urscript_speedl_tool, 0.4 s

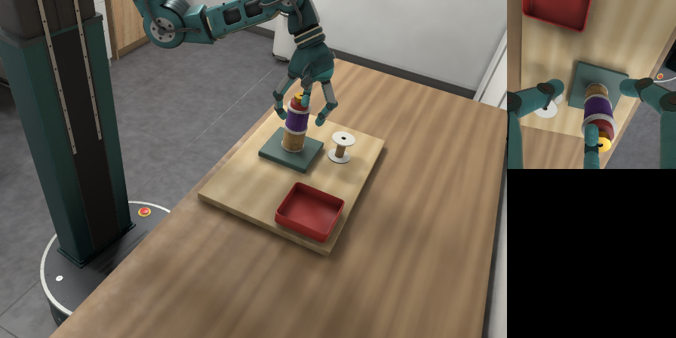R 156 528 818, 1 100 0, -74 1 67, 70, tips 0 -44 153, 39 22 152, -35 20 152. Base. Camera 1520, 6 65 76, 100 -9 0

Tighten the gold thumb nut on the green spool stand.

speedl(in_tool([-0.016, 0.076, 0.000, 0.00, 0.00, 0.00]), a=5)
rq_move(131)
set_thumb([0.000, 0.000, 0.000])
set_index([0.000, 0.000, 0.000])
set_middle([-0.006, 0.004, 0.000])
set_base([0.000, 0.000, 0.000])
